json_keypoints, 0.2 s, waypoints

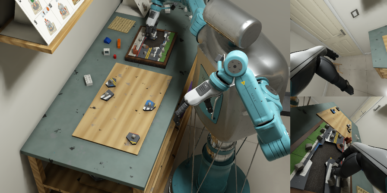R 103 -698 51, 0 -2 -100, 79 61 -1, 9, tips 15 29 124, 16 63 125, 6 43 72. L 388 310 532, 0 0 -100, -100 0 0, 96, tips 15 12 123, 21 -106 124, 4 -106 125. Base. Camera 865 1055 1509, -27 -64 -72, -93 37 2
{"right": {"points": [103.0, -695.5, 171.4, 91.2, -706.6, 51.6, 114.4, -688.7, 51.2], "thumb": [15.1, 28.7, 124.0], "index": [15.6, 62.6, 125.2], "middle": [6.4, 43.4, 72.0]}, "left": {"points": [388.0, 310.3, 652.4, 329.5, 310.4, 532.6, 445.5, 310.3, 532.2], "thumb": [15.2, 12.0, 123.1], "index": [21.2, -105.7, 124.2], "middle": [4.1, -106.2, 125.3]}, "base": [0.0, 0.0, 0.000]}

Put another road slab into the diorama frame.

{"right": {"points": [104.6, -692.9, 192.4, 91.7, -704.8, 72.6, 117.2, -685.1, 72.2], "thumb": [15.2, 27.8, 123.9], "index": [14.8, 66.8, 125.2], "middle": [6.4, 43.3, 73.8]}, "left": {"points": [387.9, 310.4, 652.4, 329.5, 310.5, 532.7, 445.5, 310.3, 532.2]}}
